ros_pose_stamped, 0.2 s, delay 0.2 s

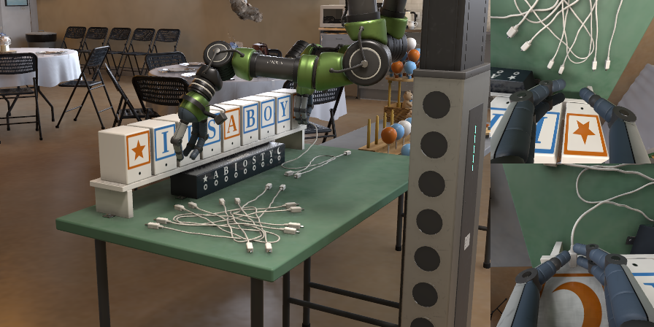R 491 -416 916, 5 0 -100, -7 100 -1, 5, tips 0 -11 145, 12 10 146, -12 13 147. L 403 371 962, 26 0 -97, 0 100 0, 21, tips 0 20 145, 12 -18 146, -12 -18 146. Base. Camera -579 1659 1328, 52 -82 -24, -85 -53 -1
right_pose: {position: {x: 0.4908, y: -0.4158, z: 0.9160}, orientation: {x: -0.036, y: 0.999, z: -0.002, w: 0.023}}
right_gripper: {position: 0.0051}
right_thumb: {thumb_x: 0.0000, thumb_y: -0.0109, thumb_z: 0.1448}
right_index: {index_x: 0.0115, index_y: 0.0098, index_z: 0.1460}
right_middle: {middle_x: -0.0115, middle_y: 0.0128, middle_z: 0.1470}
left_pose: {position: {x: 0.4035, y: 0.3712, z: 0.9619}, orientation: {x: -0.002, y: 0.992, z: 0.001, w: 0.129}}
left_gripper: {position: 0.0208}
left_thumb: {thumb_x: 0.0000, thumb_y: 0.0198, thumb_z: 0.1453}
left_index: {index_x: 0.0115, index_y: -0.0181, index_z: 0.1463}
left_middle: {middle_x: -0.0115, middle_y: -0.0181, middle_z: 0.1463}
base: {forward: 0.0000, left: 0.0000, turn_left: 0.000}

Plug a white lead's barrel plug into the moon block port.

right_pose: {position: {x: 0.4931, y: -0.4159, z: 0.9148}, orientation: {x: -0.036, y: 0.999, z: -0.001, w: 0.026}}
right_gripper: {position: 0.0000}
right_thumb: {thumb_x: 0.0000, thumb_y: 0.0049, thumb_z: 0.1374}
right_index: {index_x: 0.0115, index_y: -0.0010, index_z: 0.1417}
right_middle: {middle_x: -0.0115, middle_y: -0.0010, middle_z: 0.1412}
left_pose: {position: {x: 0.4063, y: 0.3710, z: 0.9609}, orientation: {x: -0.002, y: 0.992, z: 0.001, w: 0.128}}
left_gripper: {position: 0.0211}
left_thumb: {thumb_x: 0.0000, thumb_y: 0.0199, thumb_z: 0.1451}
left_index: {index_x: 0.0115, index_y: -0.0184, index_z: 0.1464}
left_middle: {middle_x: -0.0115, middle_y: -0.0184, middle_z: 0.1464}
base: {forward: 0.0006, left: -0.0001, turn_left: 0.001}
